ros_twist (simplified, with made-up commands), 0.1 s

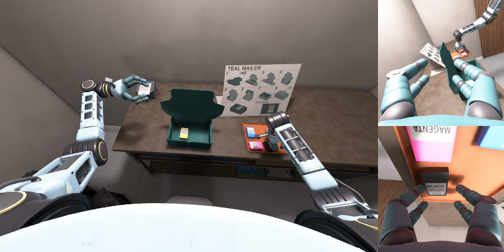R 458 -439 839, 4 -47 -88, 100 9 0, 55, tips 19 -36 131, 19 35 131, -19 35 131, -19 -35 131. L 556 230 1074, 10 -99 -4, -90 -8 -43, 48, tips 18 32 130, 19 -32 131, -19 -32 131, -19 32 131. Base. Head 4 56. Camera 125 4 1454, 55 3 -83, 6 -100 0

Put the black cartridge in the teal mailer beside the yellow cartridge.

right_twist: {linear: {x: -0.006, y: -0.001, z: -0.021}, angular: {x: 0.00, y: 0.00, z: 0.00}}
right_gripper: {position: 0.046}
right_thumb: {thumb_x: 0.000, thumb_y: 0.000, thumb_z: 0.000}
right_index: {index_x: 0.000, index_y: -0.022, index_z: 0.000}
right_middle: {middle_x: 0.000, middle_y: -0.022, middle_z: 0.000}
right_ring: {ring_x: 0.000, ring_y: 0.022, ring_z: 0.000}
left_twist: {linear: {x: 0.000, y: 0.000, z: 0.000}, angular: {x: 0.00, y: 0.00, z: 0.00}}
left_gripper: {position: 0.048}
left_thumb: {thumb_x: 0.000, thumb_y: 0.000, thumb_z: 0.000}
left_index: {index_x: 0.000, index_y: 0.000, index_z: 0.000}
left_middle: {middle_x: 0.000, middle_y: 0.000, middle_z: 0.000}
left_ring: {ring_x: 0.000, ring_y: 0.000, ring_z: 0.000}
cmd_vel: {linear: {x: 0.000, y: 0.000}, angular: {z: 0.00}}
head: {pan: 0.00, tilt: 0.00}
